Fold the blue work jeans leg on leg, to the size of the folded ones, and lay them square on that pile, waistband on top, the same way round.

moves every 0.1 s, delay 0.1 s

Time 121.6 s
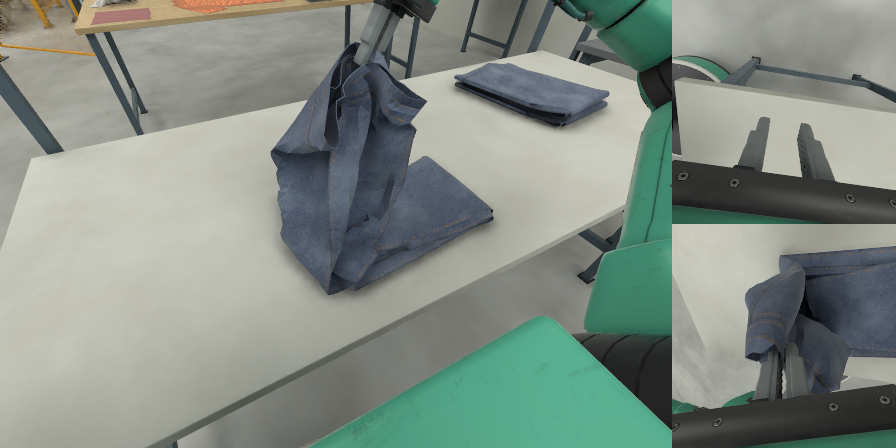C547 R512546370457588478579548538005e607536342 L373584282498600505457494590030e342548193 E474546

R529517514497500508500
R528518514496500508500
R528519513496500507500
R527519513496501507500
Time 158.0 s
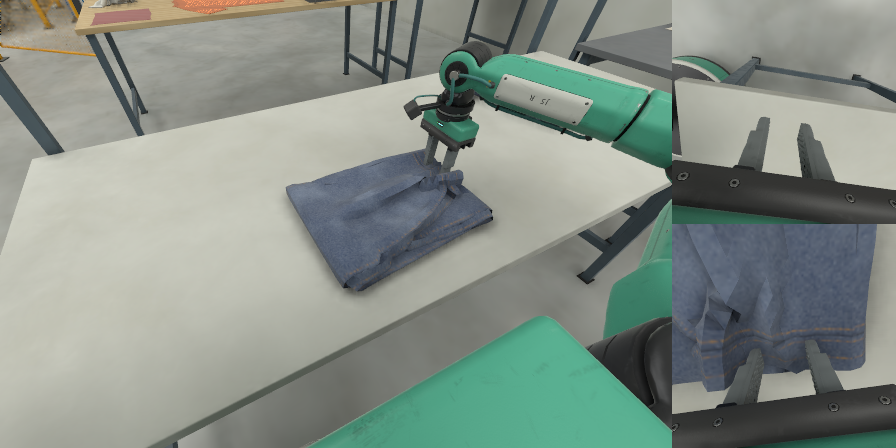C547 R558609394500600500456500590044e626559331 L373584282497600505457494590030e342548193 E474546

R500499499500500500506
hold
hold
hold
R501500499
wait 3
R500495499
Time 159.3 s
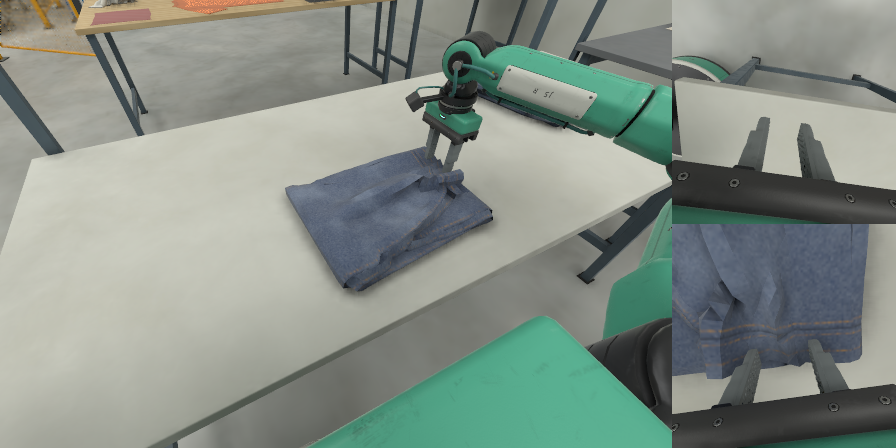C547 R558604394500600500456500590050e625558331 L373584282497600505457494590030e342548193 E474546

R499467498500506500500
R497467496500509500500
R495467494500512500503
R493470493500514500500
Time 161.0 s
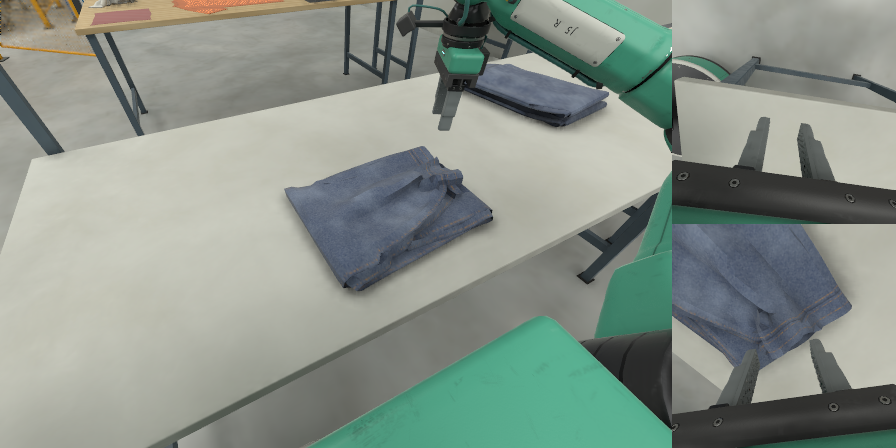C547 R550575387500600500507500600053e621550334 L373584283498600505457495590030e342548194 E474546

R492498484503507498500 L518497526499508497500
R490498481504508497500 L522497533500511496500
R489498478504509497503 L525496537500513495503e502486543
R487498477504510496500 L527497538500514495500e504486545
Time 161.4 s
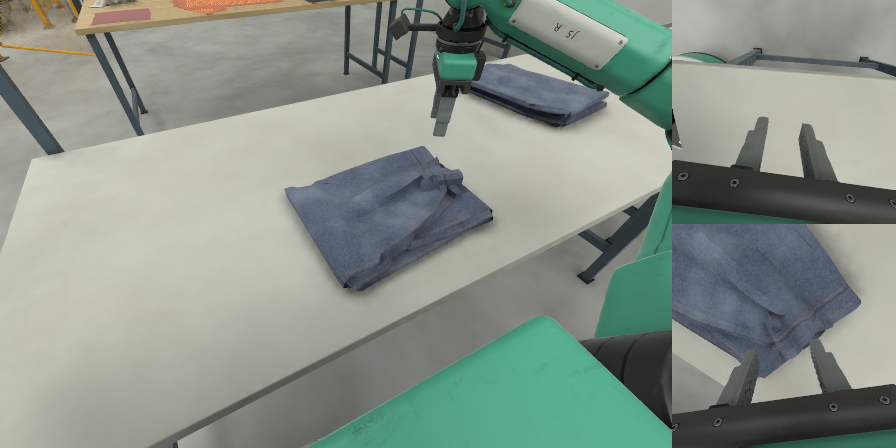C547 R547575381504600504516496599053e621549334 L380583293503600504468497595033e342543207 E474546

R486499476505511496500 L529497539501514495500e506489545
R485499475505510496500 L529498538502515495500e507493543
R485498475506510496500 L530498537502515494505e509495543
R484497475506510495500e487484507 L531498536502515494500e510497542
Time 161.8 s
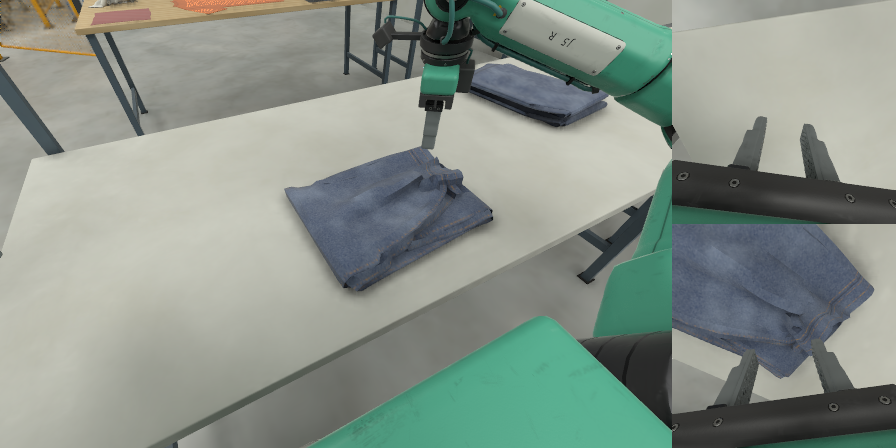C547 R540575370511599511532486594056e617546337 L394582311512599502491499600041e345538230 E474546

R483498476507510495503e485476506 L532499534503515494500e511499541
R481498475508510495500e482469505 L533498532503516494500e512501539
R481499475508510495504e479466505 L534498529504516494504e513502537
R480499475508510496500e476463504 L535499527504516494500e514504534
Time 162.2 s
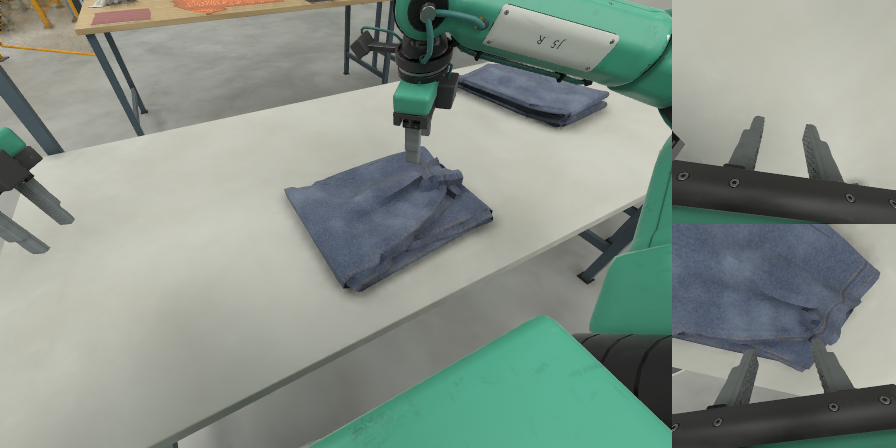C547 R534574362520596518542475587056e613539338 L406582324519598502510496599041e349538242 E474546

R480498476508509496505e472460502 L536499524505516494500e513505532
R480498477508509496500e468457500 L536500520505516494500e514506528
R480499478509508496500e464457498 L535500517505515494504
R480500478509508495500e460463500 L534501516506515495500
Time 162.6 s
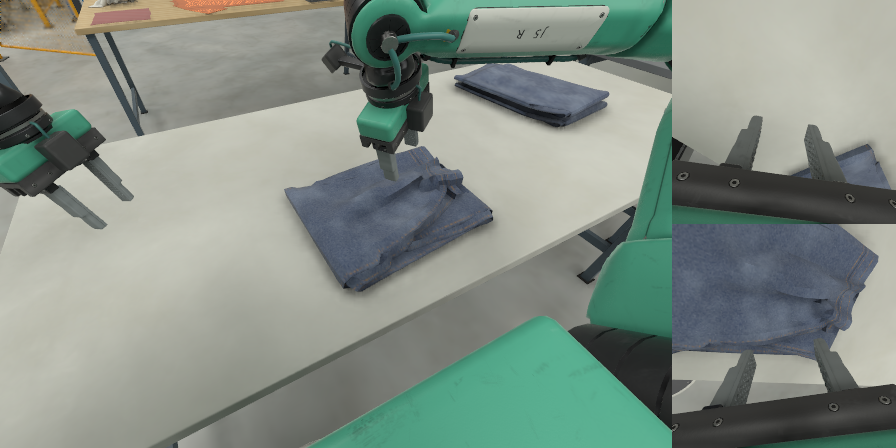C547 R525574352529592526552462577061e602522339 L421582334528596502533489594045e355539255 E474546

R479501478510508495500e456466500 L533503515507516495500
R479503479510507496500e454471500 L531506514507515494500
R479504479510507496504e451475501 L531507514507515494504
R478504479510506495500e447475498 L531508514507515495500
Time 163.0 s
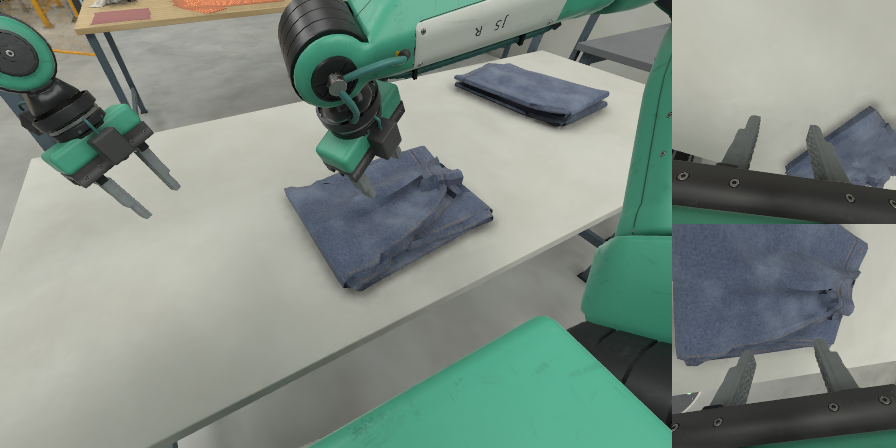C547 R516575343540584536557446563061e579504338 L436584342537593502554477581053e361543267 E474546

R478506479510506495505e442470489 L532509514507515495500
R477507479511505495500e438472485 L532510515508515494500
R476507479512505495500 L532512515508514494503
R475508478512505495500 L535514516509514494500
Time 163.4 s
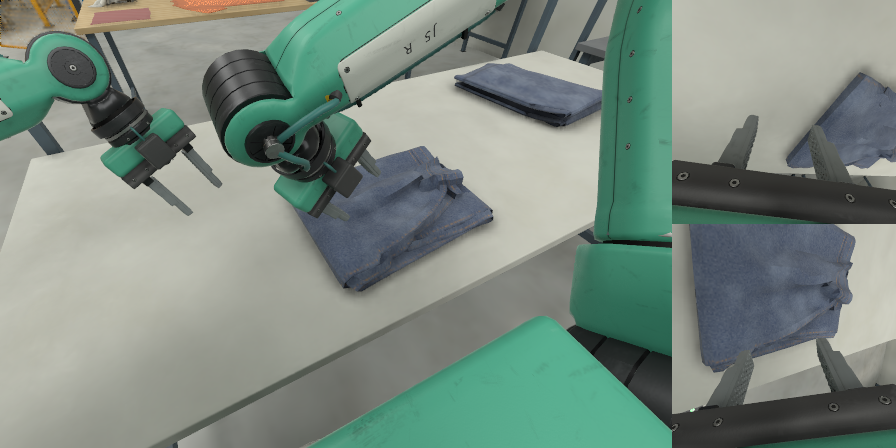C547 R508577336548576544557435550066e561495335 L448587347543590503566466567053e366548274 E474546

R473510478512504495503 L538516517509514495500
R474512479511503494500e431496480 L538519517508512495500e522519523
R475515481511502494500e431493469 L538521516507510495500e523519522
R479515484509501495500e442498472 L533522513506507496500e520519518
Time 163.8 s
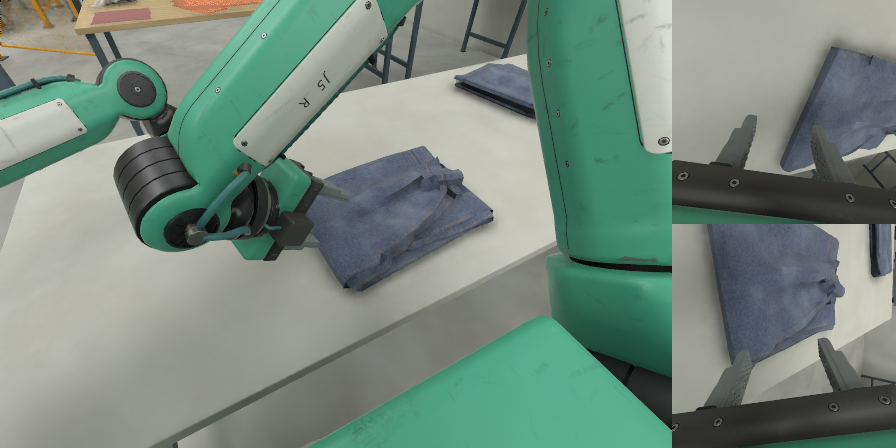C547 R496582327557563553553423534069e532491328 L463594354551586503575454548056e374556283 E474546

R482515487507500496500e455507482 L528521510504505497500e518518515
R488512492505500497500 L521517508503503498500
R492509494503500498500 L515513506502502499500
R496504496 L507506502
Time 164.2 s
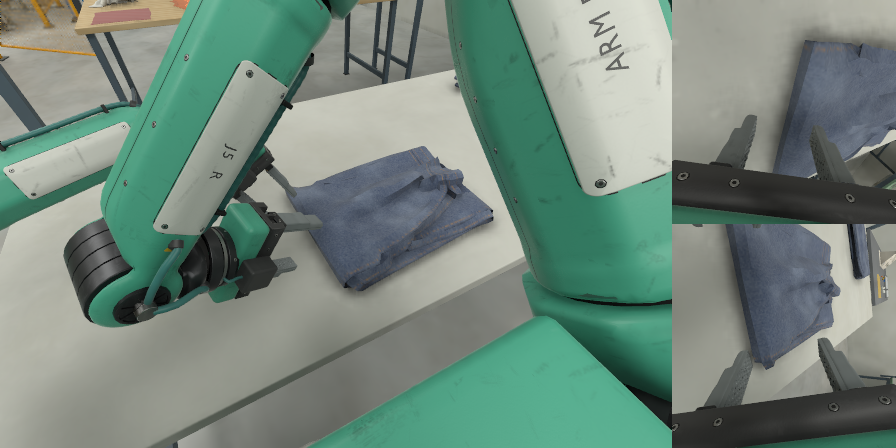C547 R489588322562552559548416525069e512492319 L475603359555583504576448539056e381563289 E474546

hold
L501499499
hold
R501499500
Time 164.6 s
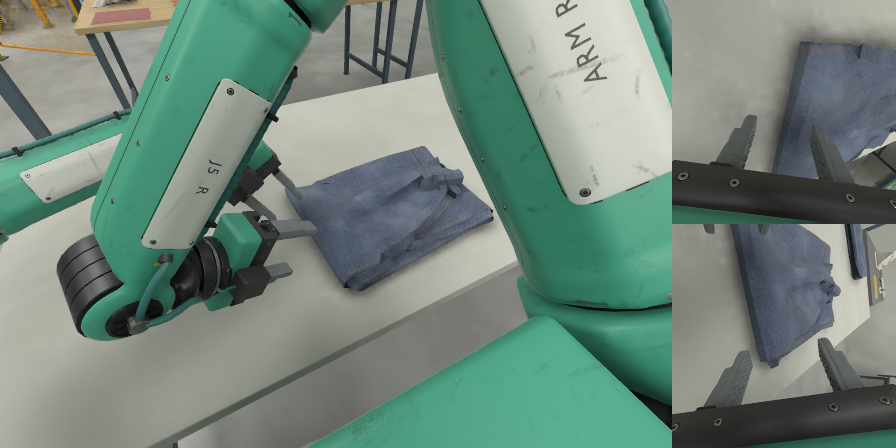C547 R487589322562552559548415524069e509493319 L477605360556583504576447538056e383564290 E474546

hold
hold
R501499500
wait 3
L501500500
L503501500
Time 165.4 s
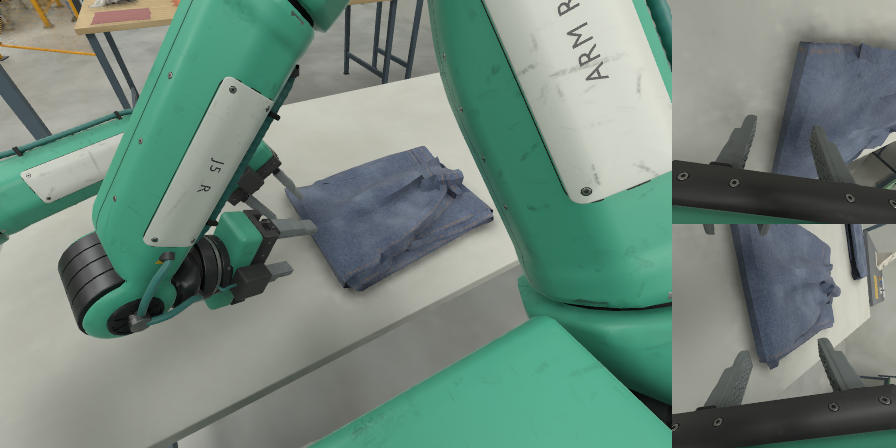C547 R487589322562552559548415524069e510493319 L477605360556583504576447538056e383564290 E474546

L505502501
L506502501
L505503501
L505503501501501500500
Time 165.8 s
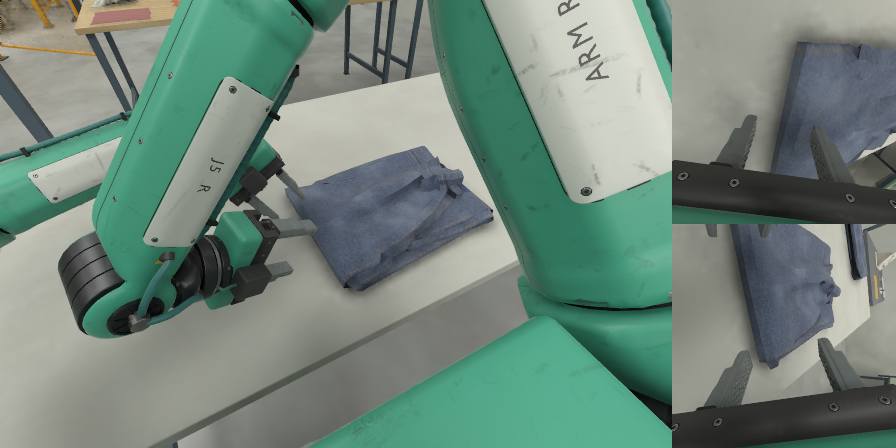C547 R487589322562552559548415524069e510493319 L478606361556583504576447538056e384565291 E474546

L505503502
L505502502
L505502502
L505502501
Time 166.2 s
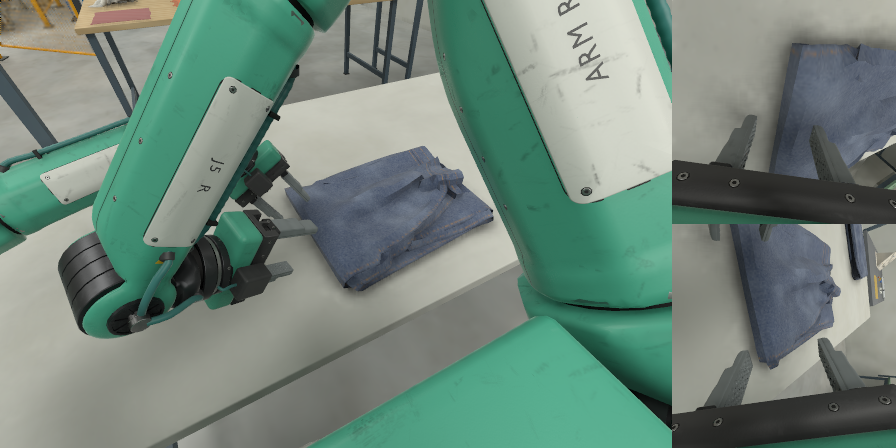C547 R487589322562552559548415524069e510493319 L480607362556583504576447537056e385566292 E474546

L505503501
L505503501
L504503501
L503504501
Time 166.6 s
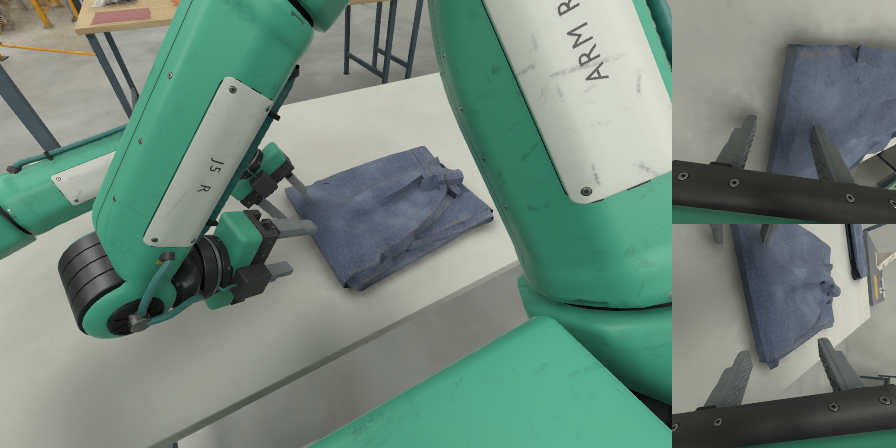C547 R487589322562552559548415524069e510493319 L482609362556583504576447536056e387566293 E474546

L501499499
L501499500
L501499500
hold
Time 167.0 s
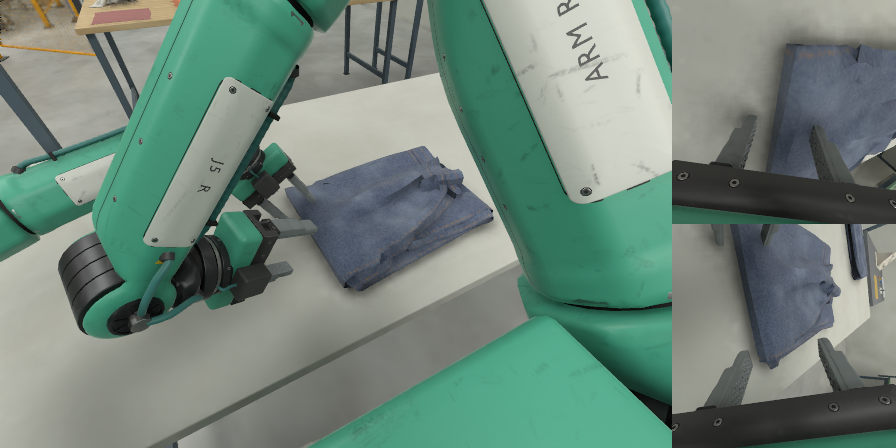C547 R487589322562552559548415524069e510493319 L482609362556583504577447537056e387567293 E474546

hold
hold
L506499502500499500500
L510498504
L512498505
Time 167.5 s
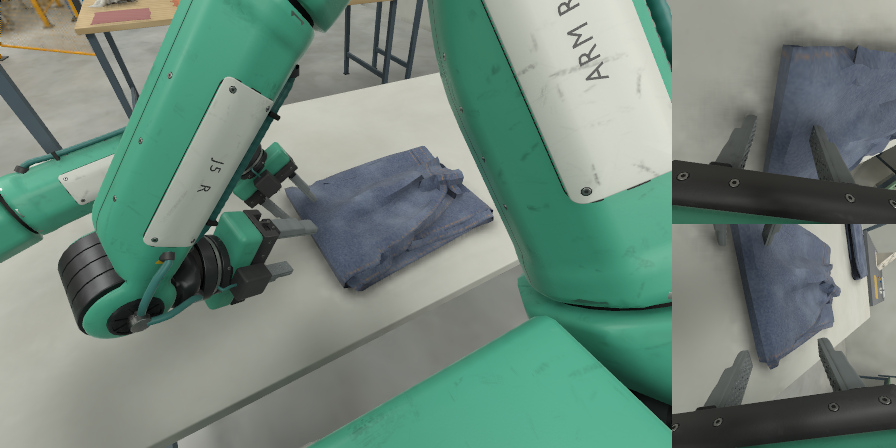C547 R487589322562552559548415524069e510493319 L484609363556583504576447537056e388567294 E474546

L510499504
L508499503
L507499502500500500492
L505499501
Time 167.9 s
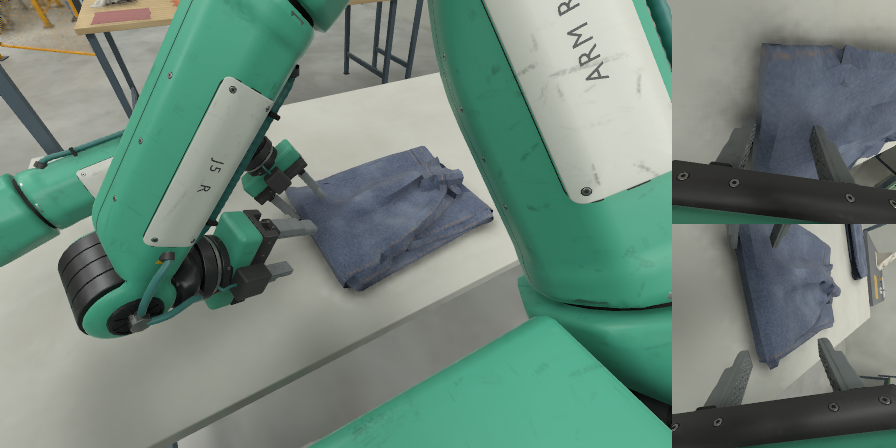C547 R487589322562552559548415524069e510493319 L488609365556583504576447537056e392567296 E474546

L503500501500500500490
L501501500
L500502499500500499490
L500502499500500499490
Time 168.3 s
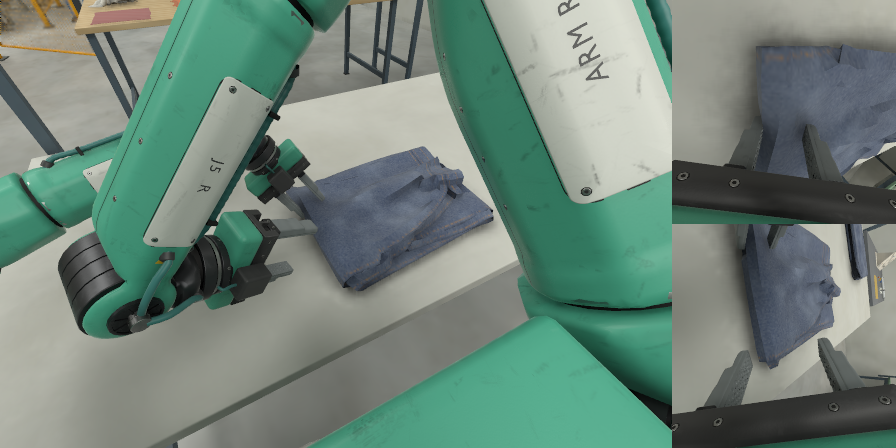C547 R487589322562552559548415524069e510493319 L488609365556583504576447537031e393567296 E474546

L499502498501500498493
hold
L498502498501500498490
L499501498501500498490
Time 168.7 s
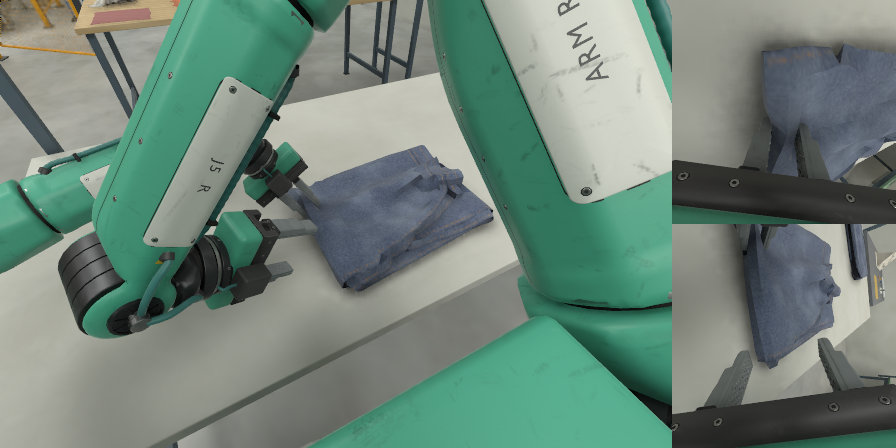C547 R487589322562552559548415524069e510493319 L488610365558581505575444537015e391569295 E474546

L498502498501500498494
L498501498501500498500
L497502498501500498500
hold
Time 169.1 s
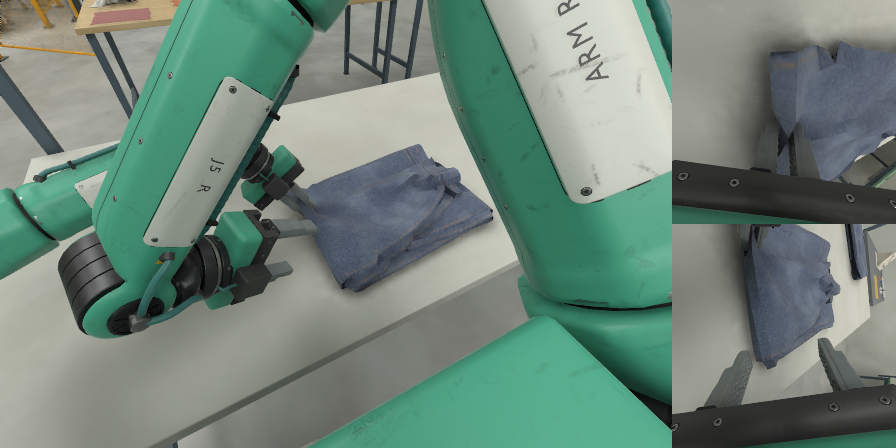C547 R487589322562552559548415524069e510493319 L487611365560580506573442536011e390571294 E474546

hold
L500500499500500500500
L500500499500500500494
L500500499500500500494
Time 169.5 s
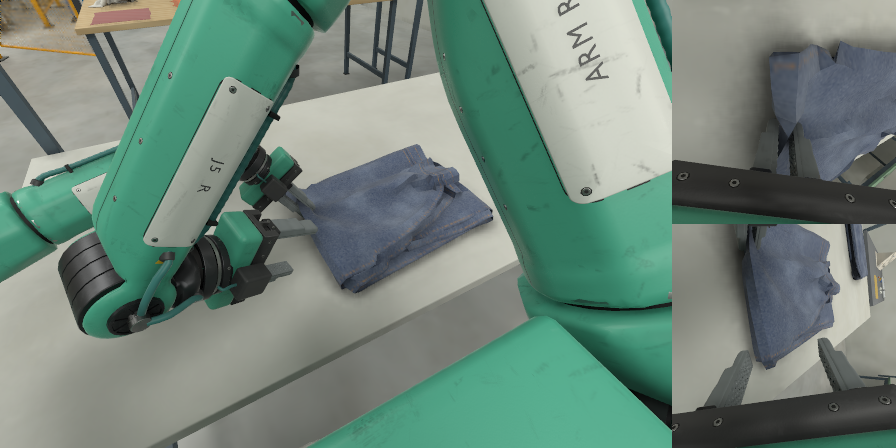C547 R487589322562552559548415524069e510493319 L487611365561579507572441536011e389572294 E474546

L500500499500500500495
hold
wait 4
L500498499501500500500
L500495499502500499500e498498499
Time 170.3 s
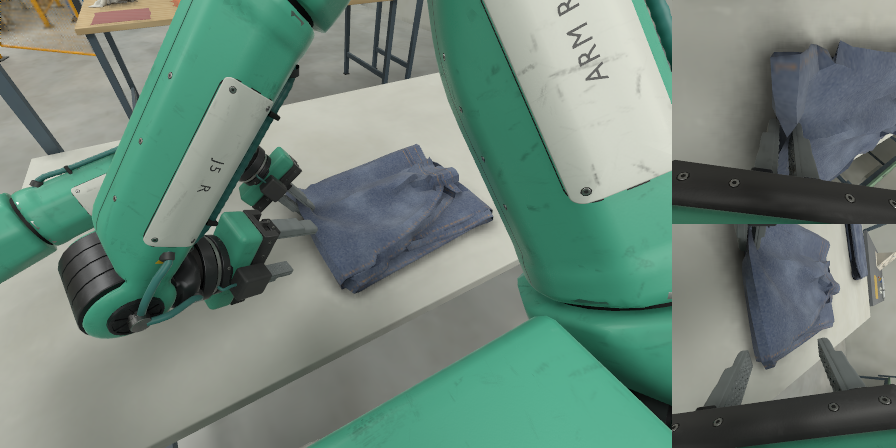C547 R487589322562552559548415524069e510493319 L487611365562579507572440536010e388572293 E474546

L501491499503500497500e496498498
L502488500503500495500
L502486500504500492500
L502484500504500491500
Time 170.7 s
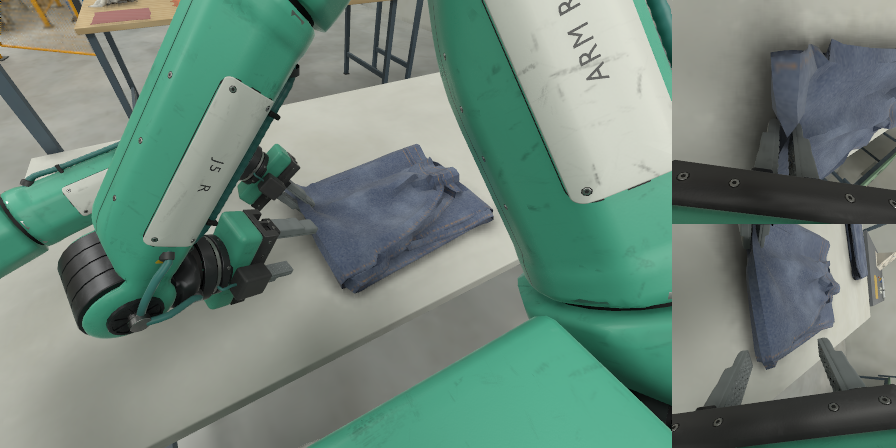C547 R487588322562552559548415524069e510493319 L487608365565576509569437534010e387571293 E474546

L503484500505500491500
L504483501505500490500
L503484501505500490500
L503485501504500491500
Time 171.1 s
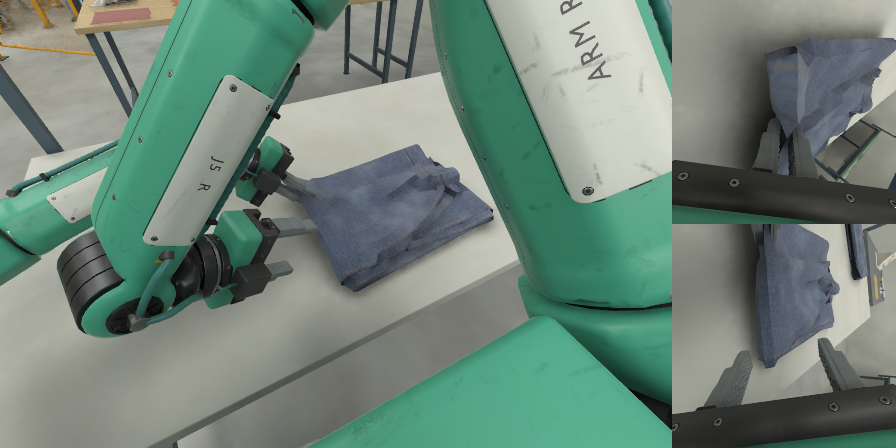C547 R487588322562552559548415524069e510493319 L488602365574566514560426530009e384576290 E474546

L503486500504500492500
L503488500504500493500
L503491500503500494500e499508497
L502493500502500495500e499505498
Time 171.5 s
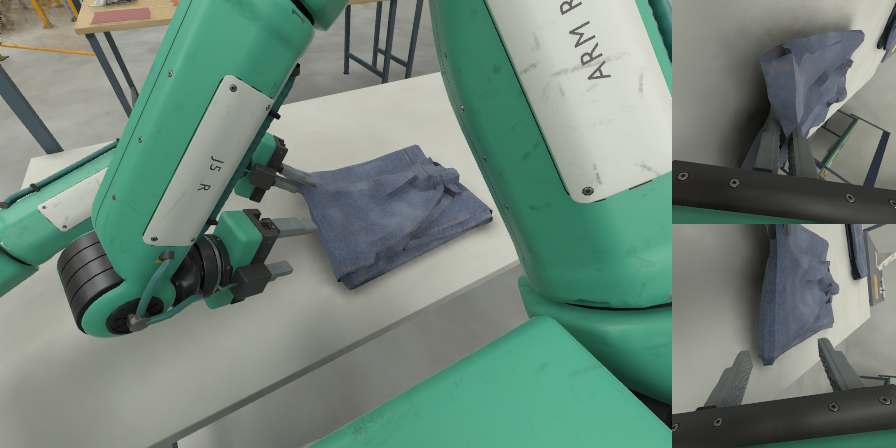C547 R487588322562552559548415524069e510493319 L489597366581556517552418525009e383580288 E474546

L501495500
hold
hold
hold
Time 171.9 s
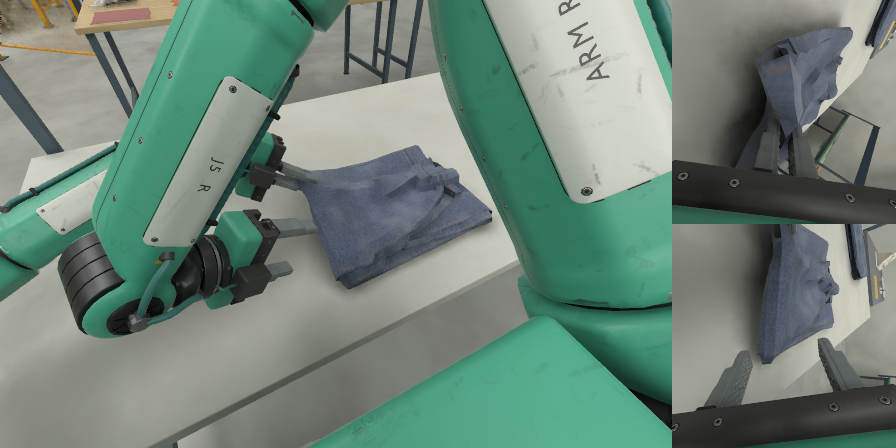C547 R487589322562552559548415524069e510493319 L489595366583553518548416524009e382581288 E474546

hold
R501501500501500499503 L501498499501501499500
R502503500502500498508 L501496499
R504505501503500496500 L501495499
R505507502503500495506 L502494500
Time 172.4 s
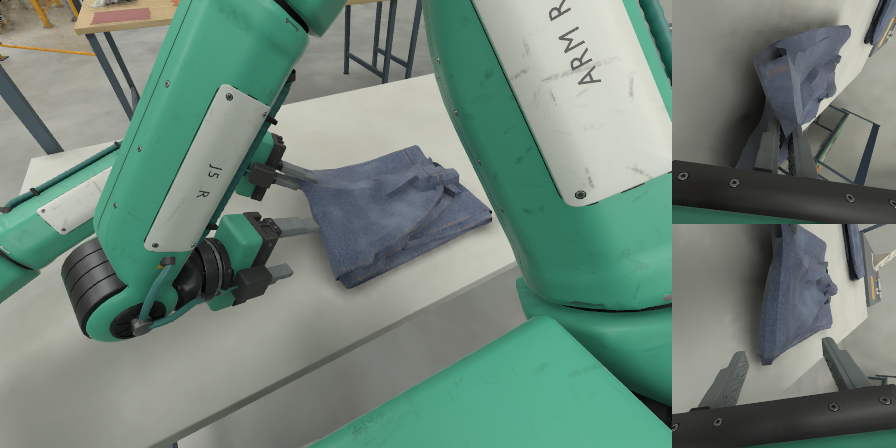C547 R488589322563549560546414523077e509494318 L490595366584552518548415523009e382582288 E474546

R506509503503500494500 L502493500500500501500
R507510504503500493505 L502492500499500501500
R507510505503500493500 L503491500499501501500
R508510505503500494504 L503491500
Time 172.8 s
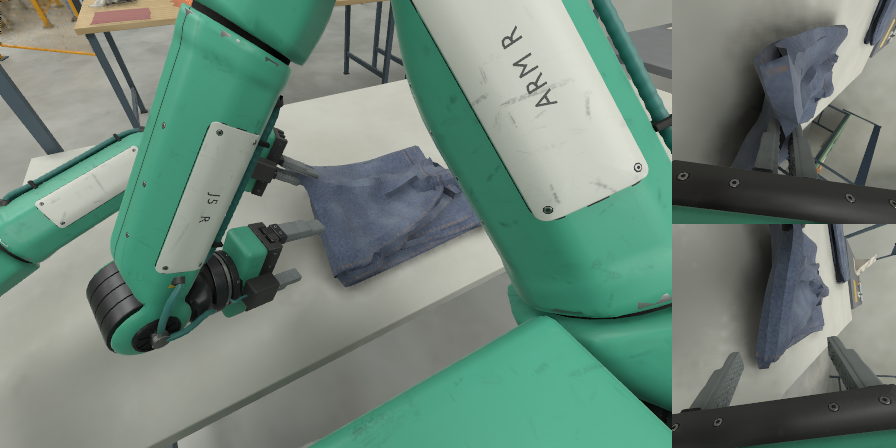C547 R490593324567541562538409519088e503497318 L490592366583553518549416524009e383580289 E474546

R509509506503500495500 L503492500500500501500
R510508507503500495500 L502492499
R509507507502500496500 L503491499500500501500
R509506507502500497504 L502491499
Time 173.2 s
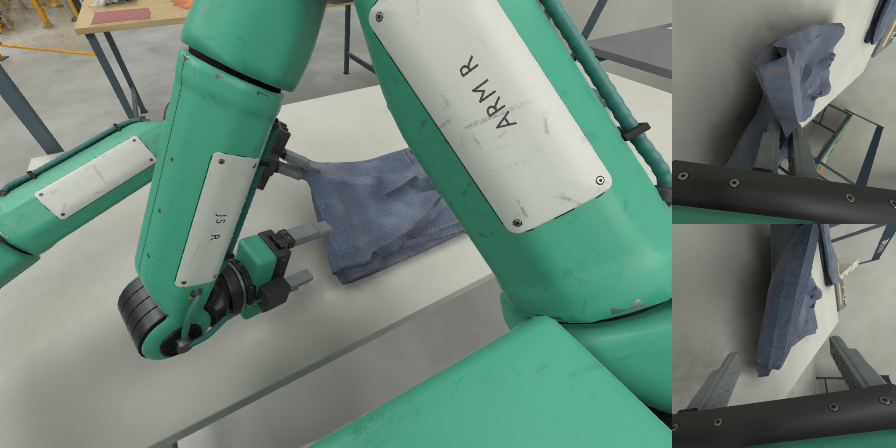C547 R494597327570533563530406515092e498501318 L491589366582554517550417524009e384577290 E474546

R509505507502500497500 L502493500499500501500
R508504506 L502494499
R506502505 L502495499
R505501503500500499500 L502496499
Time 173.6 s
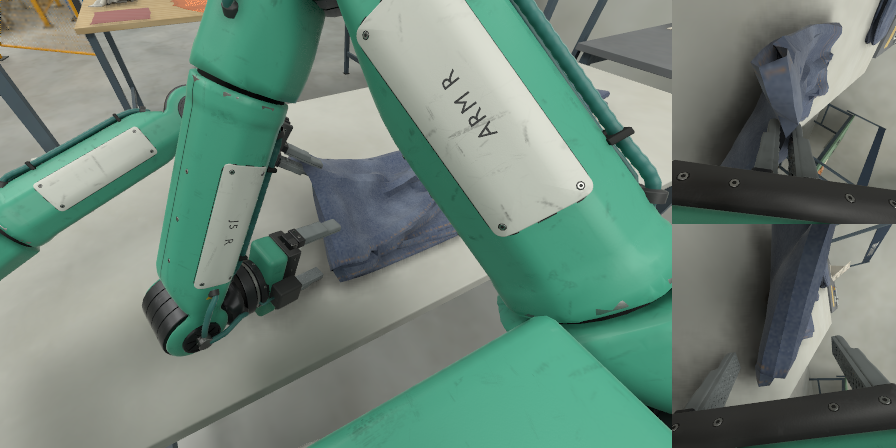C547 R497600330571529564527405513096e497504319 L492587367581556517551418525009e385575291 E474546

R503500501 L501497499
hold
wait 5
R500500498
hold
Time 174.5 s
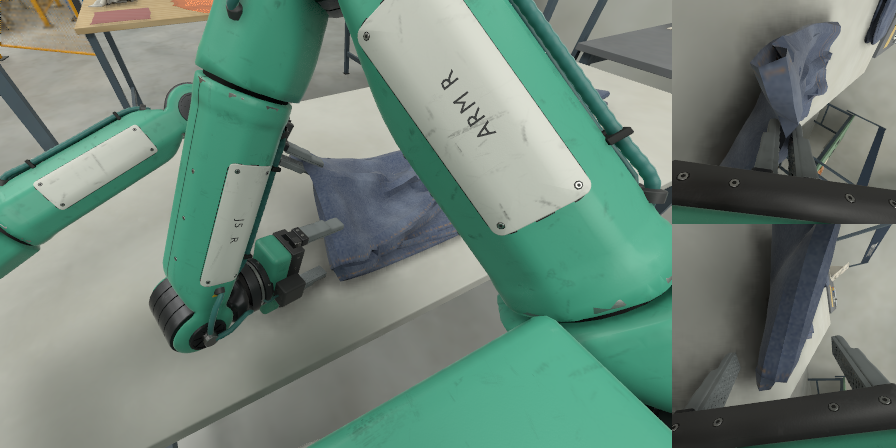C547 R498600331572528564526404513096e497504320 L493586367581556517551418525009e385575291 E474546

hold
hold
R501499501
R502499503
R502499504501500501500
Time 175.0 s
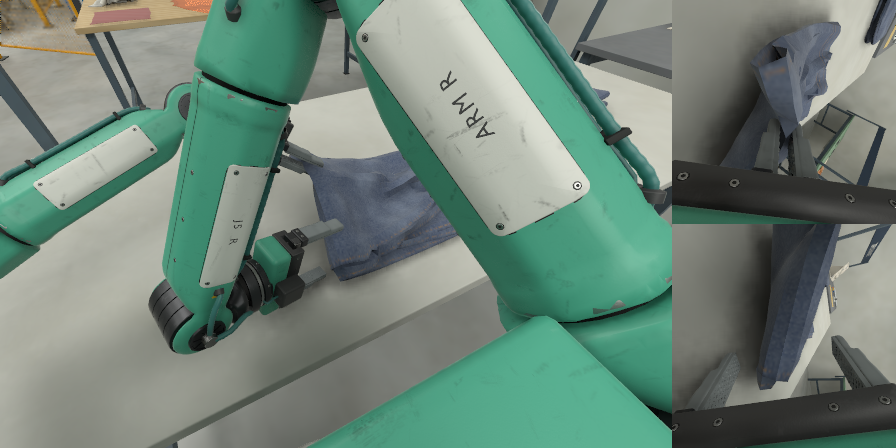C547 R498600331572528564526404513096e497504320 L493586367581556517551418525009e385575291 E474546

R503499505
R503499505
R503499504
R503499504
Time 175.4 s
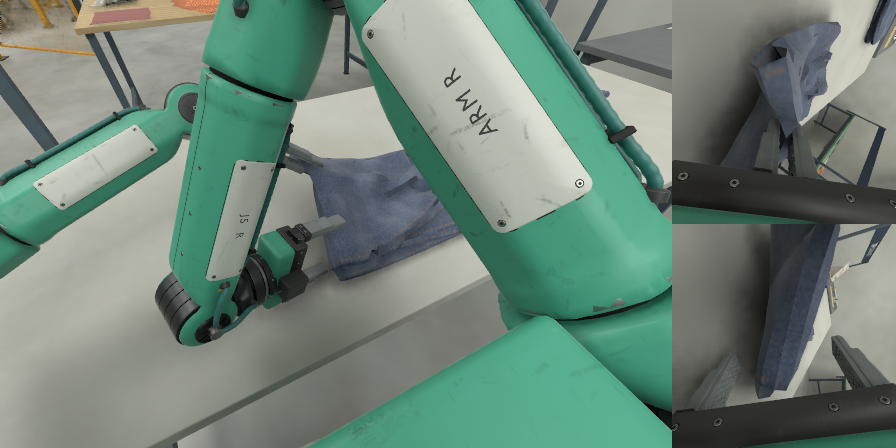C547 R499600333572528564527404513096e499504321 L493586367581556517551418525009e385575291 E474546

R504499504
R504499504
R504499504
R504499504
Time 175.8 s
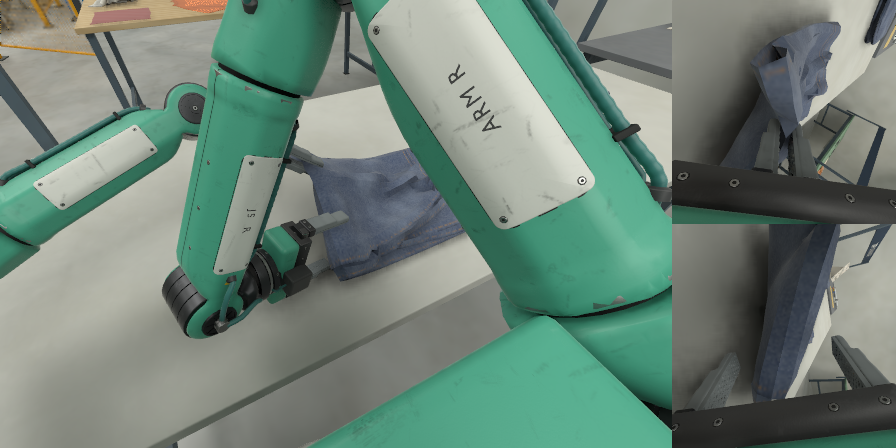C547 R500600335571528564527404513096e500503322 L493586367581556517551418525009e385575291 E474546

R504500503
R505500503
R505499503
R505499503
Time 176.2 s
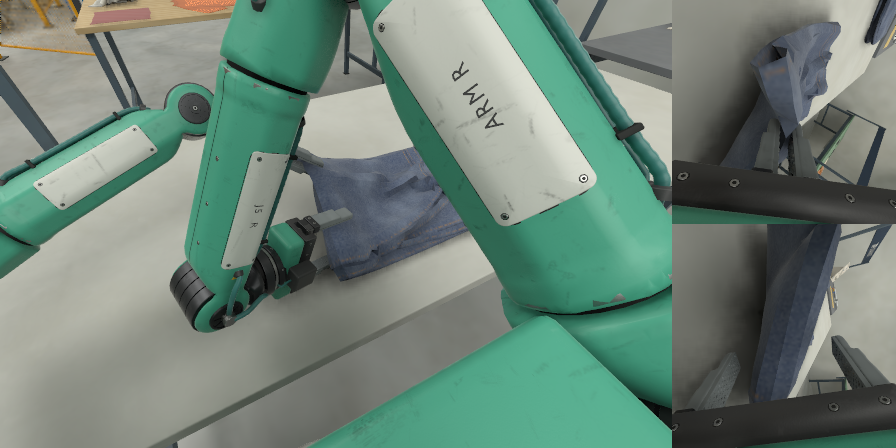C547 R502600337571528564527404513096e502503323 L493586367581556517551418525009e385575291 E474546

R505499503
R505499503
R504499503
R504499503
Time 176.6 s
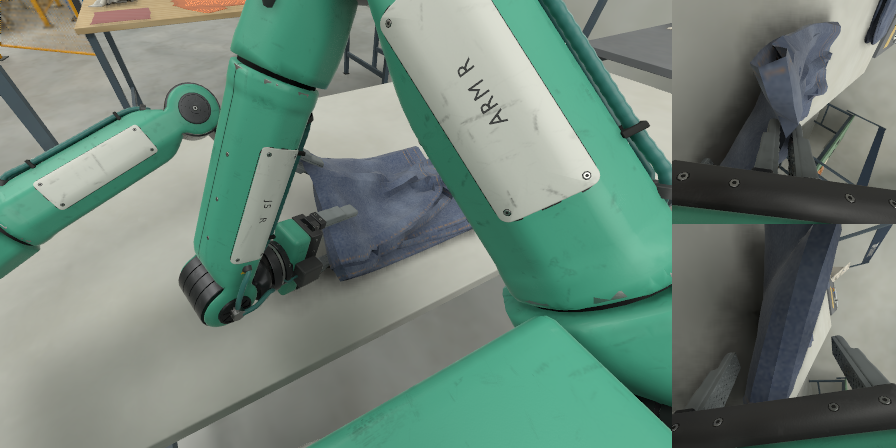C547 R504600339571529564527405513096e503503324 L493586367581556517551418525009e385575291 E474546

R505499503
R505499503
R505499503
R505499503
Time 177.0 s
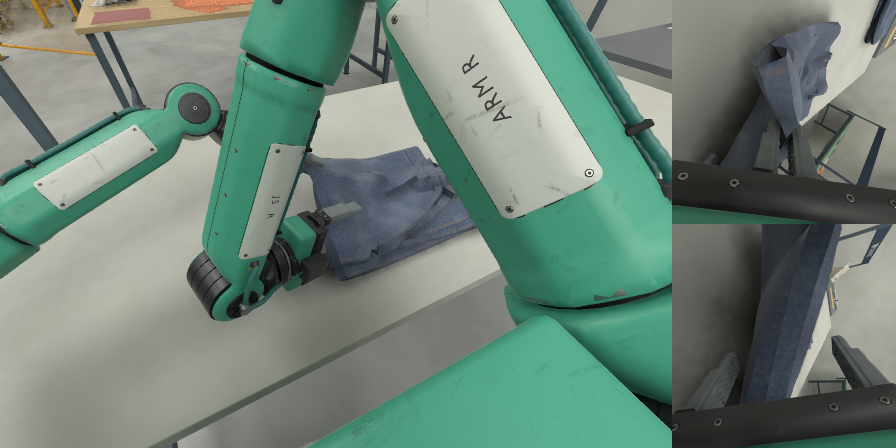C547 R506600340571528564527404513096e505502325 L493586367581556517551418525009e385575291 E474546

R505499503
R504499503
R504499503
R505499503
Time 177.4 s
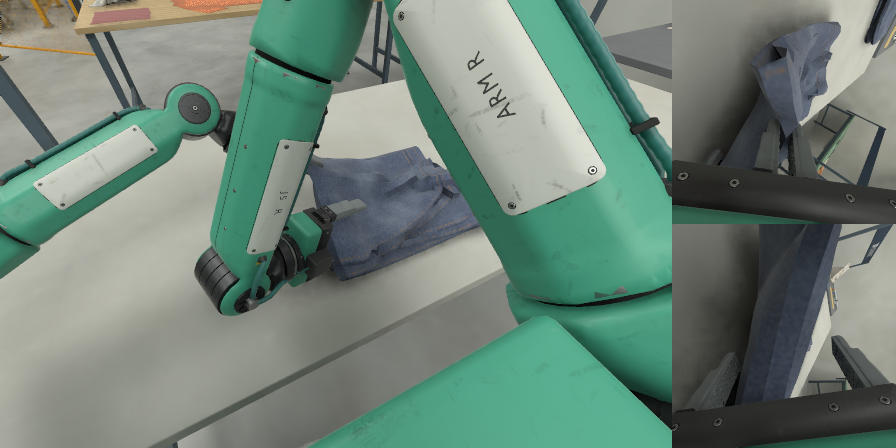C547 R508600342571529564527404513096e506502326 L493586367581556517551418525009e385575291 E474546

R505500503
R505500504
R504499504
R504499503
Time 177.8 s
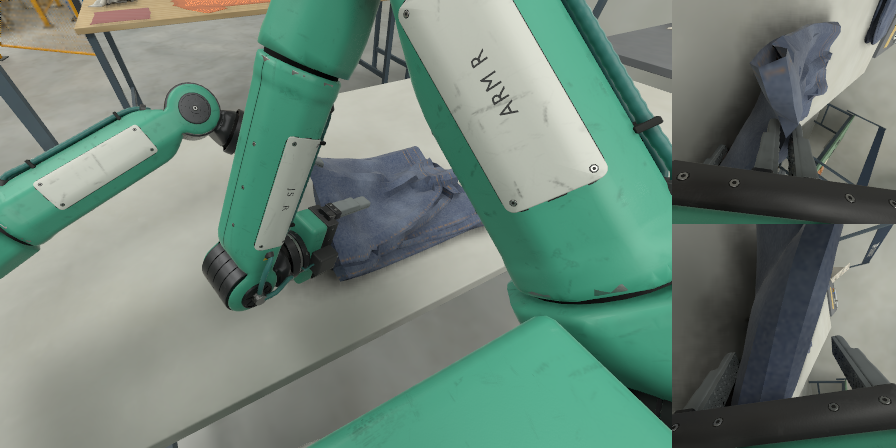C547 R509600343571529564527404513096e508502326 L493586367581556517551418525009e385575291 E474546

R505499503
R505499503
R505499503
R504499503
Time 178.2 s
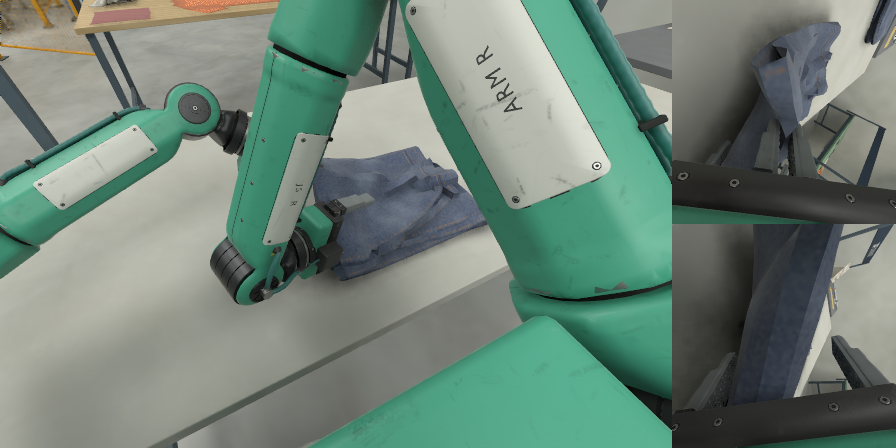C547 R511600345571529564527405513096e509501327 L493586367581556517551418525009e385575291 E474546

R504499503
R505499503
R505499503
R505499503
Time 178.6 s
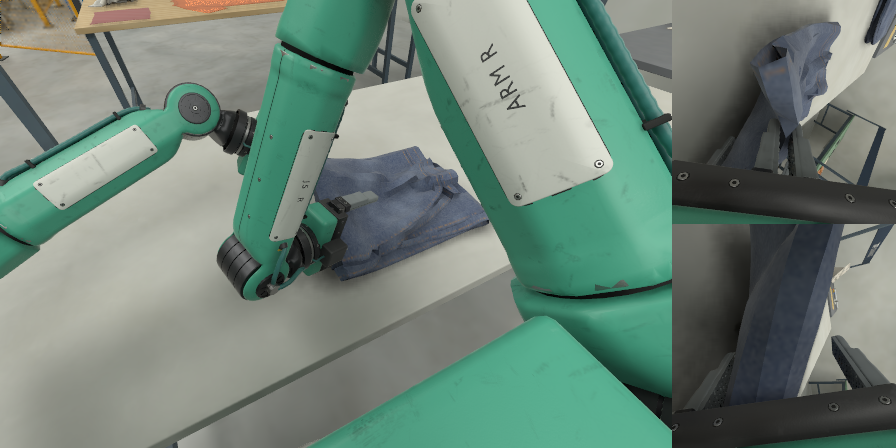C547 R513600347571529564527405513096e511501328 L493586367581556517551418525009e385575291 E474546

R505499503
R505499504
R504499503
hold
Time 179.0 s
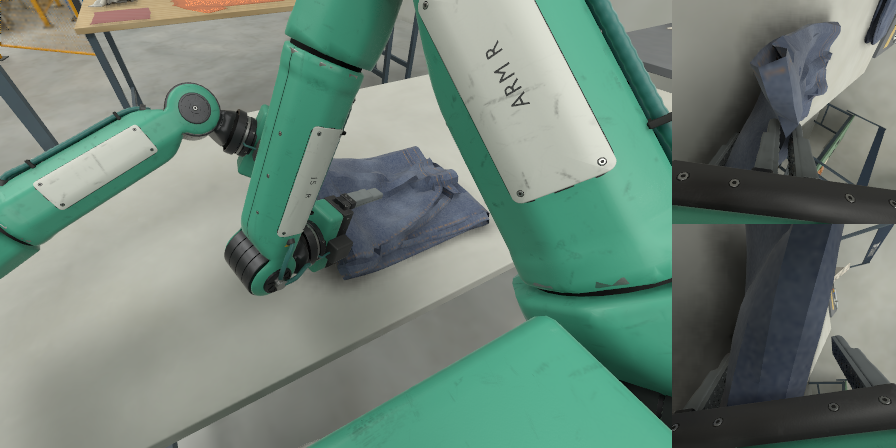C547 R515600348572529564527405513096e513501329 L493586367581556517551418525009e385575291 E474546

R501499500
hold
hold
R500499499500500500486 L499500499500500499500
R500499499499500501472 L499501499501500498500
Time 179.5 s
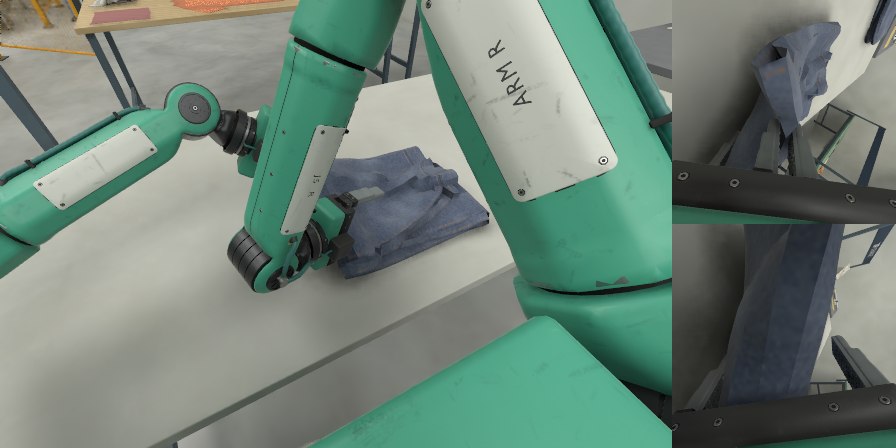C547 R515600349571529564527405513096e513501329 L492586367581556517551418525009e385575291 E474546

L499502499501500497500
R501499499499499502486 L499502499501500497500
R500499499499499502500 L499502499501500497500
R500499499499500502486 L499502499
